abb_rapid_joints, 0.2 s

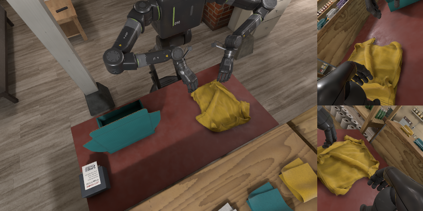R joints 80 52 -95 133 41 -69 70, 383 -125 151, 0 0 -100, 94 34 0, 47, tips 15 16 124, 21 78 125, 4 77 126, -13 78 122, -27 81 109. L joints 72 54 -97 125 43 -49 44, 380 116 87, 0 0 -100, -74 67 0, 47, tips 15 -16 124, 21 -77 125, 4 -78 125, -13 -78 122, -28 -80 110. Torso joints 339. Base. Camera 822 -502 932, -45 18 -88, 44 89 -5
T_ROB_R: MoveAbsJ [79.8,52.2,-94.7,133.1,41.2,-69.4,70.0], vmax, fine, tool0;
T_ROB_R: g_MoveTo 47.0;
T_ROB_R: Set_thumb [14.8,15.8,124.4];
T_ROB_R: Set_index [20.8,78.1,124.9];
T_ROB_R: Set_middle [4.1,77.5,125.6];
T_ROB_R: Set_ring [-12.9,78.4,121.5];
T_ROB_R: Set_little [-27.4,80.5,109.2];
T_ROB_L: MoveAbsJ [72.1,53.5,-97.1,124.7,42.6,-48.9,43.6], vmax, fine, tool0;
T_ROB_L: g_MoveTo 47.2;
T_ROB_L: Set_thumb [15.2,-15.6,123.8];
T_ROB_L: Set_index [21.1,-77.5,125.0];
T_ROB_L: Set_middle [3.8,-78.1,125.2];
T_ROB_L: Set_ring [-12.7,-78.1,121.9];
T_ROB_L: Set_little [-27.9,-80.0,109.5];
Set_torso [339.2];
Set_base [0.0,0.0,0.0];

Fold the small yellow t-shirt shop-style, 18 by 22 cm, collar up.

T_ROB_R: g_MoveTo 46.8;
T_ROB_R: Set_thumb [15.0,16.3,124.1];
T_ROB_R: Set_index [20.7,78.1,124.9];
T_ROB_R: Set_middle [4.1,77.4,125.6];
T_ROB_R: Set_ring [-12.8,78.0,122.1];
T_ROB_R: Set_little [-28.0,80.1,109.8];
T_ROB_L: MoveAbsJ [74.5,57.2,-99.5,123.8,50.2,-42.3,31.7], vmax, fine, tool0;
T_ROB_L: g_MoveTo 47.3;
T_ROB_L: Set_thumb [15.2,-14.8,124.2];
T_ROB_L: Set_index [21.1,-77.9,125.0];
T_ROB_L: Set_middle [4.1,-77.7,125.3];
T_ROB_L: Set_ring [-12.2,-78.7,122.1];
T_ROB_L: Set_little [-27.9,-80.2,109.5];
Set_base [0.1,0.0,0.0];
